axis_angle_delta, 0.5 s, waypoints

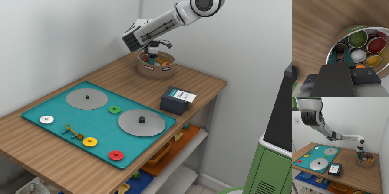R 716 -290 57, 0 0 -100, 63 -78 0, 24. Base. Camera -204 1237 893, 45 -74 -50, -82 -56 10

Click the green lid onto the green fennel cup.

position: -0.2 1.1 4.1; gripper: 3.2
base: 0.0 0.0 0.0
